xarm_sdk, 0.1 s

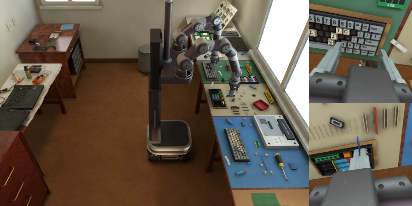R 478 -142 117, 1 -1 -100, -1 -100 1, 2. L 405 276 96, -1 0 -100, -2 -100 0, 80. Base. Camera -189 -1735 1435, 2 75 -66, 100 -2 0
right.set_servo_cartesian([478.2, -142.1, 117.2, 179.7, -0.4, -0.4])
right.set_gripper_position(16)
left.set_servo_cartesian([404.8, 276.0, 96.4, 179.8, 0.6, -1.2])
left.set_gripper_position(720)
base.move(0.0, 0.0, 0.0)

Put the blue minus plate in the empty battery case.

right.set_servo_cartesian([449.3, -86.1, 116.3, 180.1, -0.1, -0.4])
right.set_gripper_position(0)
left.set_servo_cartesian([405.0, 276.0, 96.4, 179.9, 0.6, -1.2])
base.move(-0.1, -0.1, 0.0)
